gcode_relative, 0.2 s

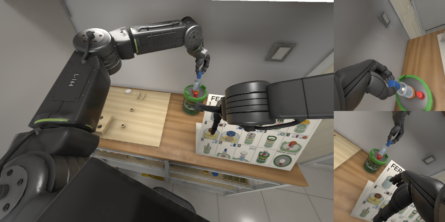R 402 -30 1106, 0 0 -100, 100 0 0, 81, tips 13 -10 103, 18 89 104, 3 90 105, -11 90 102, -24 88 86. L 647 86 1133, -1 0 -100, -86 51 1, 14, tips 12 -25 104, 20 -51 105, 5 -51 105, -8 -36 47, -18 -35 43. Base. Head 24 49. Camera 126 31 1423, 59 27 -76, 41 -91 0

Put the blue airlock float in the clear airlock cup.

T2 G91 G1 X-0.6 Y0.3 Z-2.6 A0.4 B0.1 C-0.2 S0.5
